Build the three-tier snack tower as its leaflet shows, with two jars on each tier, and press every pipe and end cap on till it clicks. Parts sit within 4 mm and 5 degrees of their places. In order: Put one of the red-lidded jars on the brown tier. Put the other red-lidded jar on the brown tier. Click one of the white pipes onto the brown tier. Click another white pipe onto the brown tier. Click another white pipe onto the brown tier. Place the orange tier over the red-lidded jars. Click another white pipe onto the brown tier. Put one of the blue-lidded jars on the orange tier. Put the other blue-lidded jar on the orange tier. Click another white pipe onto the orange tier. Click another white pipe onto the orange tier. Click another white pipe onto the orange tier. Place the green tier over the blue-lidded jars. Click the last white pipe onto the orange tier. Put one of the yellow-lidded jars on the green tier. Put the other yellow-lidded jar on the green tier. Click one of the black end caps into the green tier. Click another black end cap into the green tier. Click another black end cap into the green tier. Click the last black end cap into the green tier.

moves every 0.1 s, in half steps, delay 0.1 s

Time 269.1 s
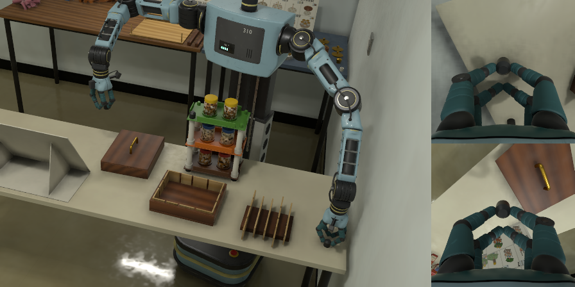C534 R411758678500600500572500430019t519482631i519518631m481507627r481493627e430673746 L634807563500600500410500543019t519518631i519482631m481493627r481507627e636698617

L494410501
L470400494500508500500
L440402488502516501500
L413410485502526501500
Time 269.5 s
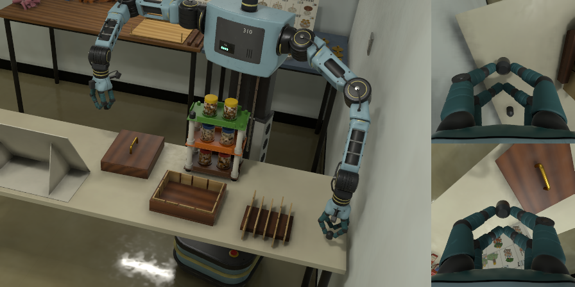C534 R411758678500600500572500430019t519482631i519518631m481507627r481493627e430673746 L633795562500600500410500544019t519518631i519482631m481493627r481507627e644689619

L396416488502532501500
L387418497500538500500
L384420505500540500500
L385420515500540500500
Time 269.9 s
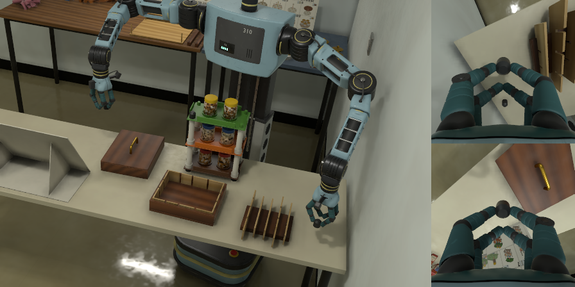C534 R411758678500600500572500430019t519482631i519518631m481507627r481493627e430673746 L615779560500600500420500560019t519518631i519482631m481493627r481507627e645683618

L388422524502540501500
L390422535502540501500
L391424544502540501500
L394426553502538501500
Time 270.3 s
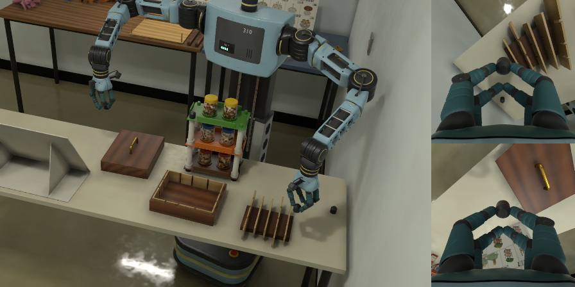C534 R411758678500600500572500430019t519482631i519518631m481507627r481493627e430673746 L599768563500600500434500575019t519518631i519482631m481493627r481507627e644681617

L398430563502538501500
L401434575502540501500e483486483
L407442584502540501500
L416454588502540501500
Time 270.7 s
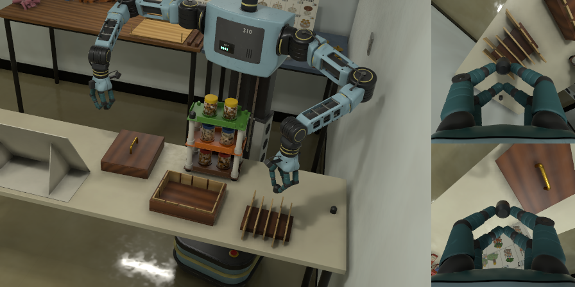C534 R411758678500600500572500430019t519482631i519518631m481507627r481493627e430674746 L580755574500600499455501589019t519518631i519482631m481493627r481507627e641679614

L428472589502538501500
L450494572502534501500
L469512551502528501500
L485516529503518500500
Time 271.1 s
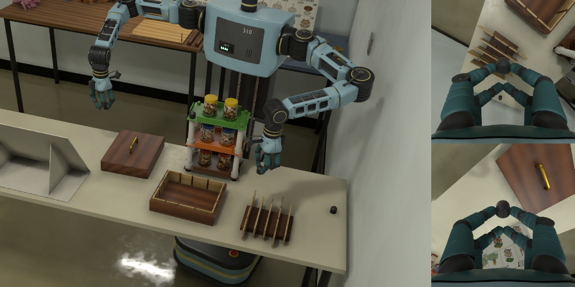C534 R411758678500600500572500430019t519482631i519518631m481507627r481493627e430674746 L568751587500600499474501597019t519518631i519482631m481493627r481507627e639679612

L495512514502510501500
hold
hold
hold
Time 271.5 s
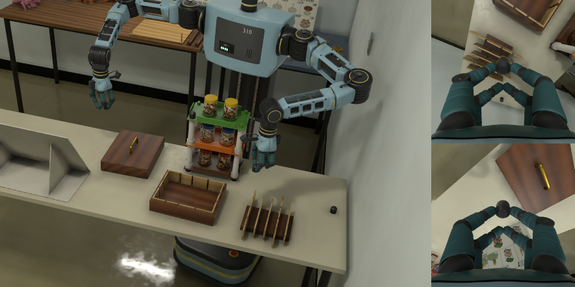C534 R411758678500600500572500430019t519482631i519518631m481507627r481493627e430674746 L567753589500600500480500598019t519518631i519482631m481493627r481507627e638680612

B499500500
B492497501
B480493504
B466488506
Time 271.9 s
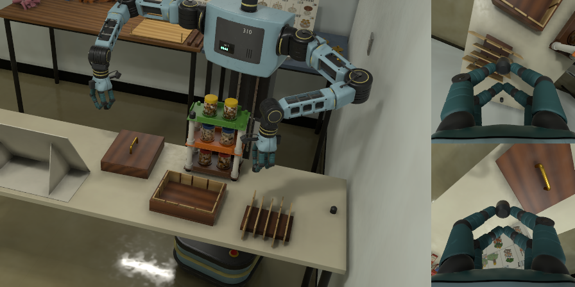C534 R411758678500600501572500430019t519482631i519518631m481507627r481493627e430674748 L567753590499600500480500598019t519518631i519482631m481493627r481507627e639680613

B454484508
B446482509
B443481510
B445481510
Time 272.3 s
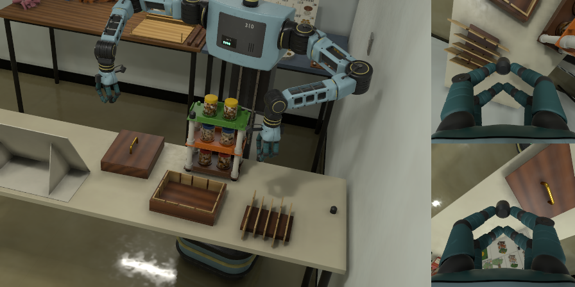C534 R415758694500600500573500432019t519482631i519518631m481507627r481493627e432673764 L572753609499600500478500598019t519518631i519482631m481493627r481507627e644680634

B451482509
B460486507
B473491505
B487496502
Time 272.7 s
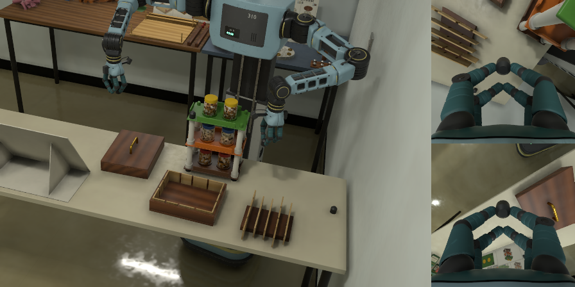C534 R418758715500600500575500434019t519482631i519518631m481507627r481493627e433674784 L578752634499600500475500597019t519518631i519482631m481493627r481507627e648680660

hold
hold
hold
L500498503
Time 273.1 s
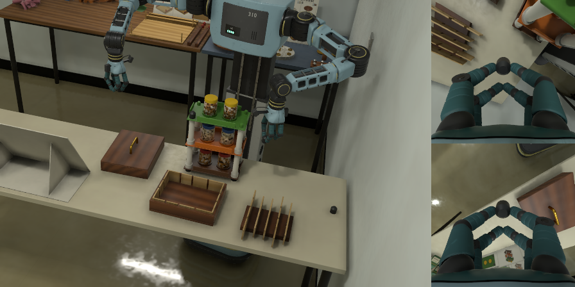C534 R419758715500600500575500434019t519482631i519518631m481507627r481493627e433674785 L579753635499600500475500597019t519518631i519482631m481493627r481507627e649680661

hold
hold
hold
hold
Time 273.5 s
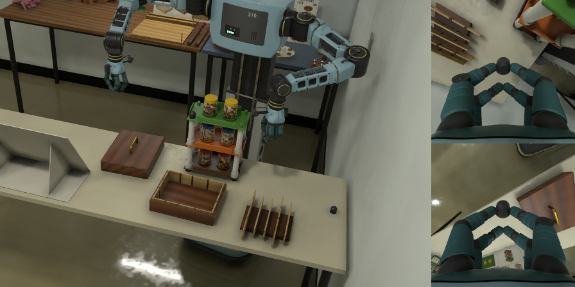C534 R418758716500600500575500434019t519482631i519518631m481507627r481493627e433674785 L578752635499600500475500597019t519518631i519482631m481493627r481507627e649680661

L500488500500506500500
L498472503500512500500
L490448508500518500500
L478432511500524500500
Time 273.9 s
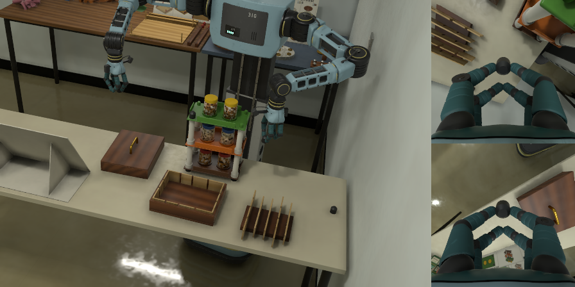C534 R418758715500600500575500434019t519482631i519518631m481507627r481493627e433674785 L578750635499600500479500598019t519518631i519482631m481493627r481507627e649679661

Ri500486495 L461422514500528500500
L444420517500528500500
L427426520501528498500
L420440524501528498500
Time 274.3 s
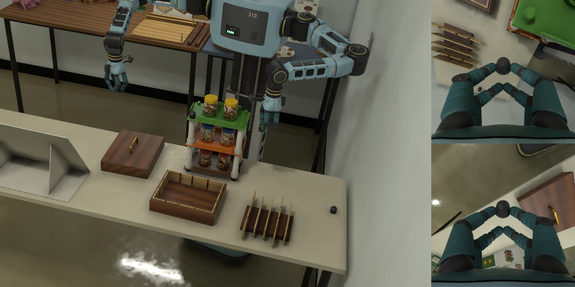C534 R418758715500600500575500434019t519482631i519518631m481507627r481493627e433674785 L571738637499600500494500600019t519518631i519482631m481493627r481507627e644677657

L418468526500530500500
L427498524500528500500
L449520518500526500500
L473530510500520500500
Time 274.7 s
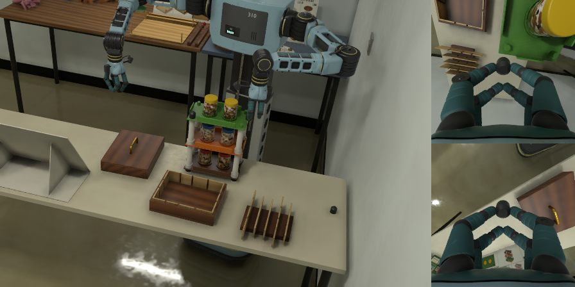C534 R418758715500600500575500434019t519482631i519518631m481507627r481493627e433674785 L559732640500600500508500600019t519518631i519482631m481493627r481507627e635676653

L492524504
L500514503499506502500
hold
hold
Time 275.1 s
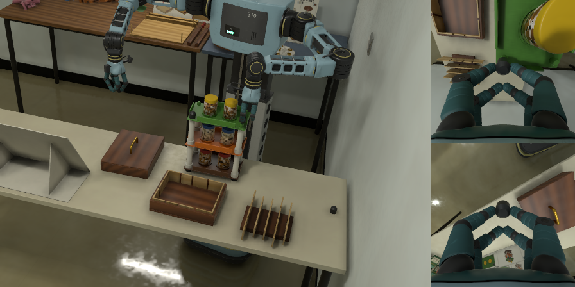C534 R418758715500600500575500434019t519482631i519518631m481507627r481493627e433674785 L555736641501600500517500599019t519518631i519482631m481493627r481507627e631678651

hold
L502500504502500501500t500489496i500519493m500505498r500495498
L502504504t500483493i500527488m500513494r500487494
L502510504t499482493i500528487m500514493r500486493
L503516502m500514493
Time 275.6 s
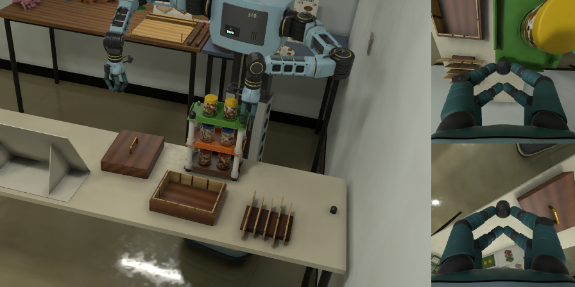C534 R418758715500600500575500434019t519482631i519518631m481507627r481493627e433674785 L555737642500600500518500598018t519518630i519483631m481494627r481506627e631679651

L503520502m500513493
L502520501
L502516501i500526488m500512494r500488494
hold
